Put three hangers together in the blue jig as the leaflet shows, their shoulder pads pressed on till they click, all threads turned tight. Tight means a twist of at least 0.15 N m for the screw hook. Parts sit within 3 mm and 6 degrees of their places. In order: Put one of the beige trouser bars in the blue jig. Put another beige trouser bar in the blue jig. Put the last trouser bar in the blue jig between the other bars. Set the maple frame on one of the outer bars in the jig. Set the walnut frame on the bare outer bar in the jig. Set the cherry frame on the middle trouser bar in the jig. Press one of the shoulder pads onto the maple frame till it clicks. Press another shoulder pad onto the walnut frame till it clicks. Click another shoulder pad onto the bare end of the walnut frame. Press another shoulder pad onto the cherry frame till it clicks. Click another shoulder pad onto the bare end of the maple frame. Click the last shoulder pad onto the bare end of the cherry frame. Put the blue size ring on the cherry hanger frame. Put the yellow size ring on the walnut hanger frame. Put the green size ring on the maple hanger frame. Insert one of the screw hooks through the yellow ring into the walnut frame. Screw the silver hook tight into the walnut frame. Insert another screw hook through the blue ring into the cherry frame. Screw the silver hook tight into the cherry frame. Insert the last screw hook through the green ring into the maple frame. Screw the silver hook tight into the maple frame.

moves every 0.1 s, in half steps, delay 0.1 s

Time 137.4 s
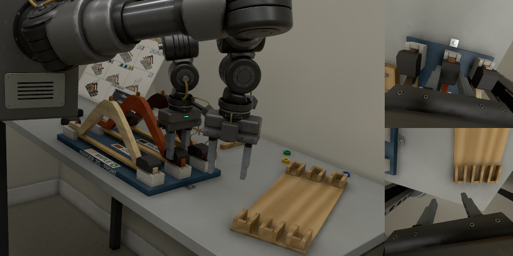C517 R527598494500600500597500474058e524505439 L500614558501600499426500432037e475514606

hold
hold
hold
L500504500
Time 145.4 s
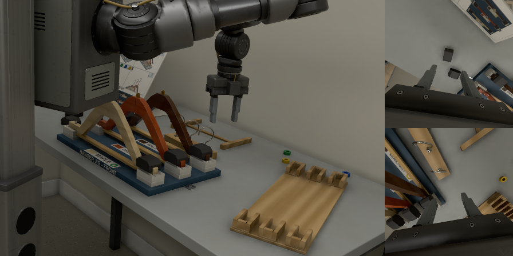C517 R531598590500600500591500541058e564505546 L408591674500600500591500459058e351500666

L498522500
L498546500
L498576500
L498588502
L498582502
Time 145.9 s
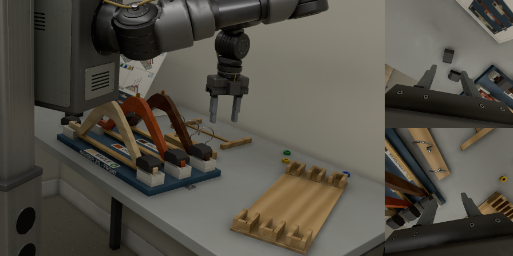C517 R531598590500600500591500541058e564505546 L407599674500600500591500459058e352505667

L498562502
L498532500
L498512498
hold
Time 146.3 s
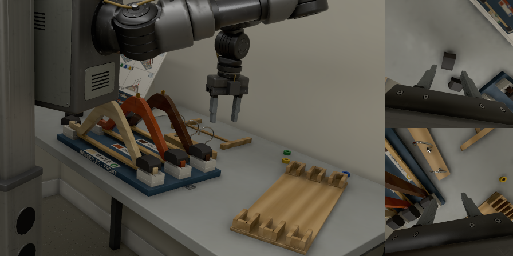C517 R531598590500600500591500541058e564505546 L407611675500600499591500459058e354514669

hold
hold
L500522502
L498544502
L498568500500498500500e513540506
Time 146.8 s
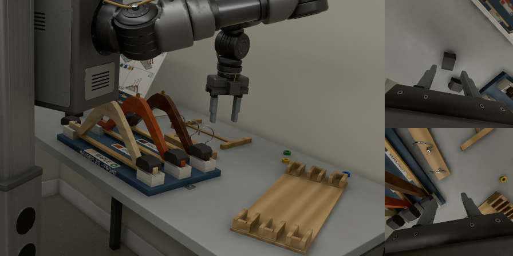C517 R531598590500600500591500541058e564505546 L407612675500600500591500459058e353514670

L498572500
L498566500
L500550500
L500528500
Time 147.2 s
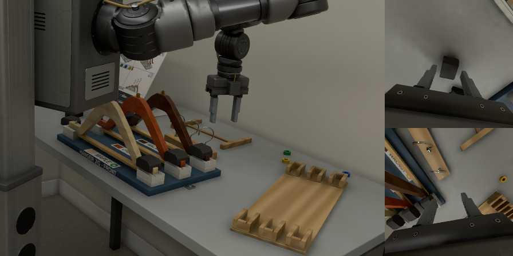C517 R531598590500600500591500541058e564505546 L407625675500600500592500460058e356522671

hold
hold
L500500500
hold
L500500500500500500460
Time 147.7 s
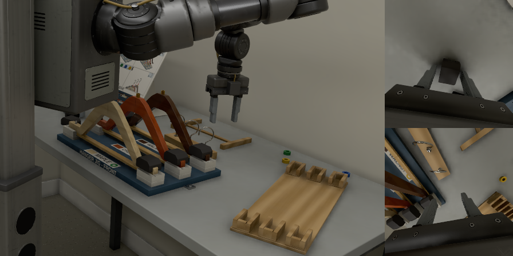C517 R531598590500600500591500541058e564505546 L407629675500600500592500460058e356525671

L500500500500500500460
L500500500500500500460
L500500500500500500460
hold
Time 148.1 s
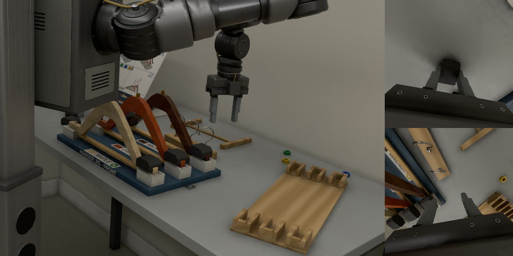C517 R531598590500600500591500541058e564505546 L407629675500600500592500460037e356525671

hold
L500492500500502500500
L500480500500504500500
L500464498500512500500
L501456496500522500500
L502452490500532500500
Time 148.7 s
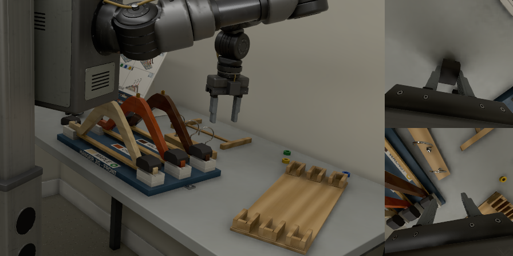C517 R531598590500600500591500541058e564505546 L407626675500600500590500457037e356523671

L505452485500538500500
L506456477500540500500
L507462467500542500500
L509468457500542500500
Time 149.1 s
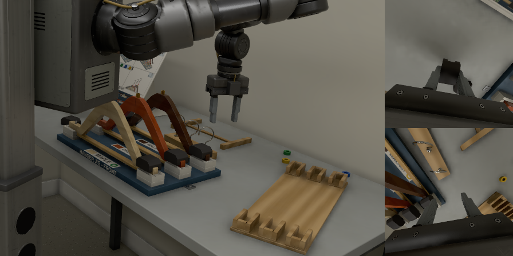C517 R531598590500600500591500541058e564505546 L407616672500600500576500435037e355514670

L513476445500542502500
L516482440498542502500e527476494
L516486436498544500500e527476494
L516486438498542500500e527478494
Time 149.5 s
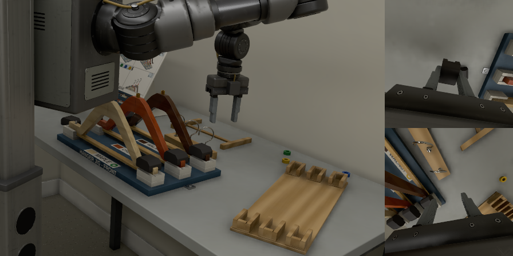C517 R531598590500600500591500541058e564505546 L410612663500600500558500418037e358511669

L514484435500542500500
L514484435500542500500
L514484437500542500500
L516484438500542500500
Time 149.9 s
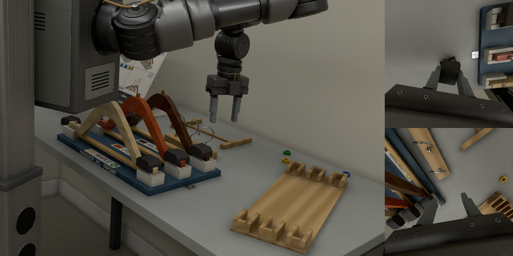C517 R531598590500600500591500541058e564505546 L412609651500600500533500405037e364507668

L516484438500542500500
L516484436500544500500
L516486436498542500500
L517488434498542500500
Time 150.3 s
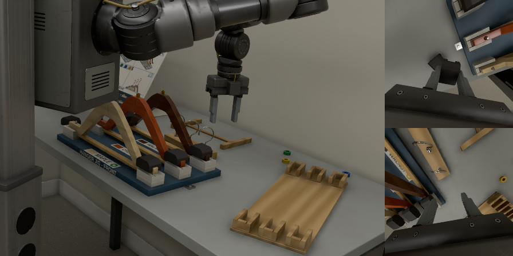C517 R531598590500600500591500541058e564505546 L416606639500600501505501400037e372504666

L517488434498542500500
L517488434500542500500
L516490436500542500500e563482474
L514492435500542500500
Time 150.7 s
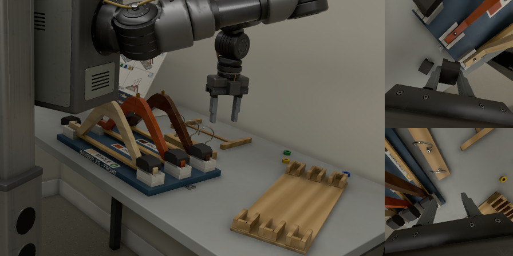C517 R531598590500600500591500541058e564505546 L419604626500600500477500403037e382502663

L513498441500542502500
L513506447500542502500
L511514455498542500500
L508524465498542500500
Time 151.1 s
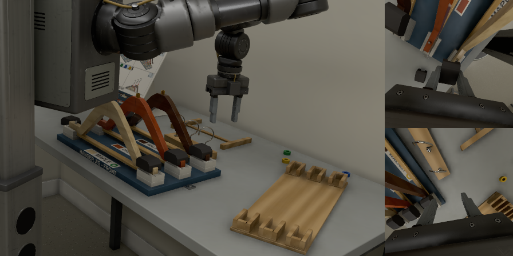C517 R531598590500600500591500541058e564505546 L422603614499600501448500415037e396502657

L506532475498540500500
L502536486500534500500
L501534492500524498500
L500524498500514498500
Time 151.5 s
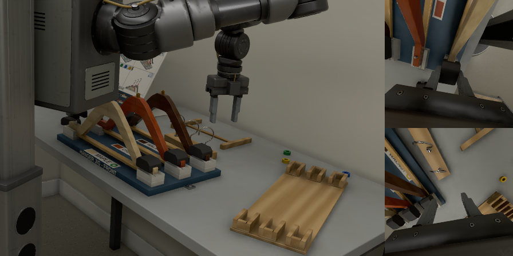C517 R531598590500600500591500541058e564505546 L423609610500600500430499428037e401507656

L500512500
hold
hold
hold
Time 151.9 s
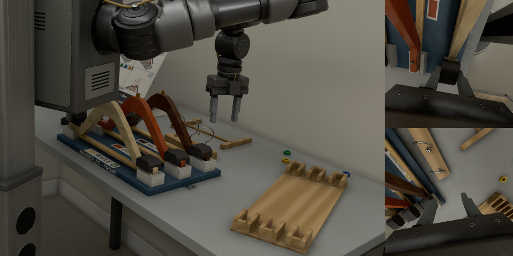C517 R531598590500600500591500541058e564505546 L423612609500600500426500433037e402511657

L498504500
L498506502
L498508502
L498506502
L498508500
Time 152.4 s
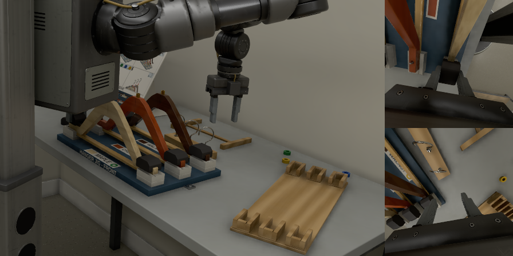C517 R531598590500600500591500541058e564505546 L423613610500600500426500433037e401512657

L500508498
L500508498
L500508500
hold
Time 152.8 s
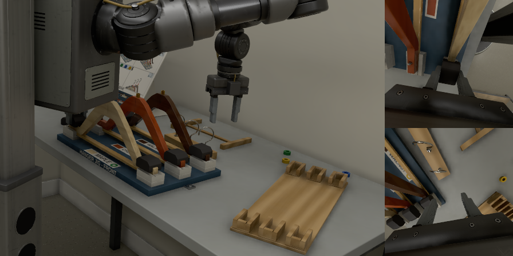C517 R531598590500600500591500541058e564505546 L423614609500600500426500433037e402513657

hold
L500500500
hold
hold
L500506500
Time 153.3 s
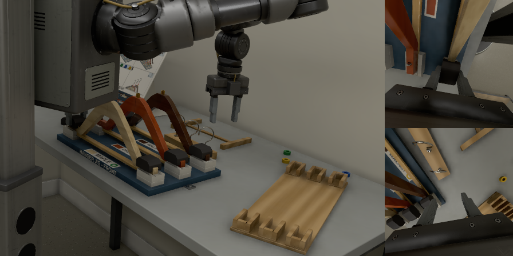C517 R531598590500600500591500541058e564505546 L423615610500600500426500433037e402514657

L500510500
L498514500
L500514500
L500518500
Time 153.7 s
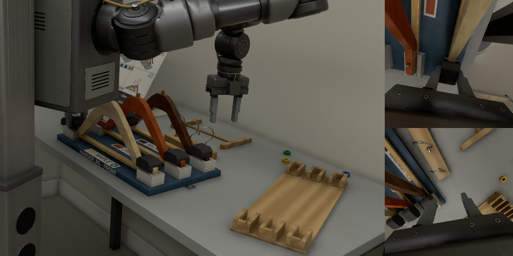C517 R531598590500600500591500541058e564505546 L423616610500600500426500433037e402515657

L500522500
L498522500
L498520500
L498512500
L498502500
L498494500e501486496
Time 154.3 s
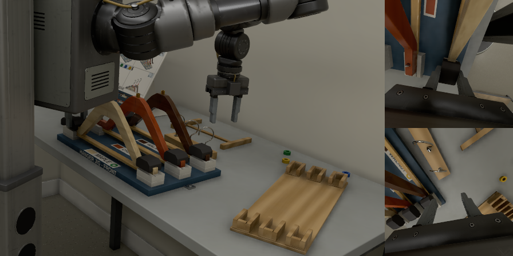C517 R531598590500600500591500541058e564505546 L423616609501600500426501433037e402516657

L498486500e499478496
L500484500500500500500e499480496
hold
hold
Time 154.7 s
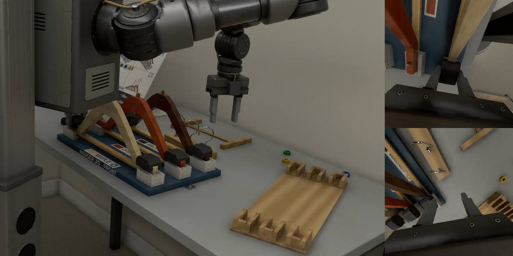C517 R531598590500600500591500541058e564505546 L422615610500600501426500433037e403513656

hold
L500504500
L500508500
L500510500
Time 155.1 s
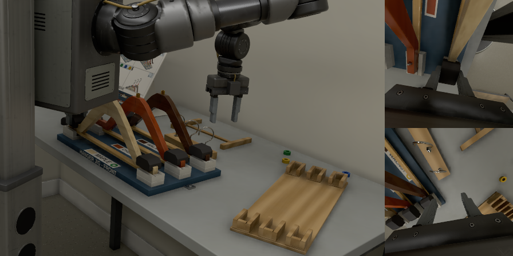C517 R531598590500600500591500541058e564505546 L423615610499600501426500433037e403513656

L500508500
hold
L500502500
hold
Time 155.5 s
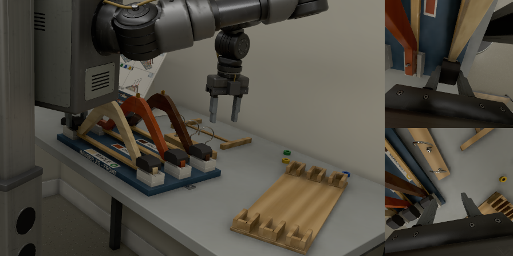C517 R531598590500600500591500541058e564505546 L423616610500600500426500433037e403515657

hold
L500500500500500500521
hold
hold
hold
